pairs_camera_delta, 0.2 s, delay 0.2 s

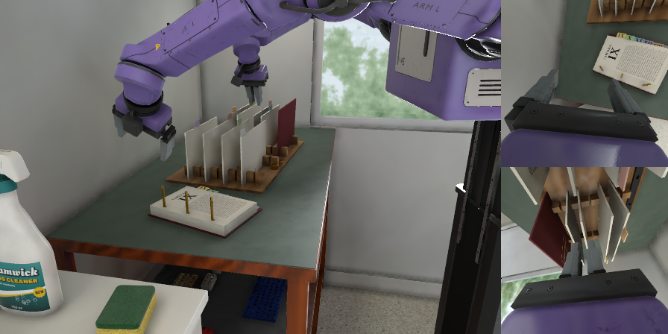R 17 -221 1333, 15 69 71, -95 -11 30, 15. L -220 -54 841, -20 51 84, 87 48 -8, 94. Base. Camera 436, -1 -94 -34

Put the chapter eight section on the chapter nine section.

R: position x=+0 y=-2 z=+7 rotation rx=+0.3 ry=+0.9 rz=-0.5 | L: position x=+0 y=+0 z=+0 | base forward=+0 left=+0 turn_left=+0.0
